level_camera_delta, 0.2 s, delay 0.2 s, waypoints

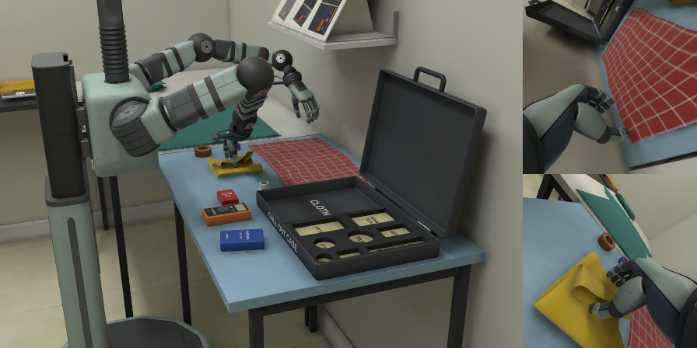R -106 654 1777, -4 99 11, -31 -11 94, 54, tips 13 6 104, 18 73 105, 3 73 105, -10 73 102. L 127 593 1994, 15 99 9, -54 0 84, 49, tips 12 -9 104, 18 -70 105, 3 -70 105, -11 -70 102. Base. Camera 1484, -1 37 93, 100 2 0

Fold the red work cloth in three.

R495501515505500501499t500500501i500500500m500500500r500500500 L500500500500500500499t500500500i500500500m500500500r500500500 B499500500
